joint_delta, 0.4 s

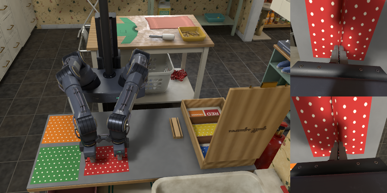R joints -11 75 10 30 -29 81 -71, 674 -69 13, 0 0 -100, 100 2 0, 2. L joints -13 76 7 29 -26 81 -69, 671 54 13, 0 0 -100, -100 -2 0, 2. Torso joints 491. Base. Camera 1395 80 946, -78 9 -62, 10 99 2

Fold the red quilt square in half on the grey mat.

R492476501509503517503499 L493475501510502517503499
